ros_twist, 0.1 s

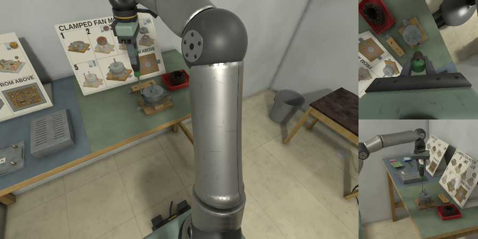R 572 -28 235, 1 0 -100, -88 48 0, 31. Base. Camera 2 112 539, 59 -33 -74, -48 -88 0

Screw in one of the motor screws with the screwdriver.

twist: {linear: {x: 0.000, y: 0.000, z: 0.000}, angular: {x: -0.01, y: 0.00, z: -2.24}}
gripper: {position: 0.023}
cmd_vel: {linear: {x: 0.000, y: 0.000}, angular: {z: 0.00}}
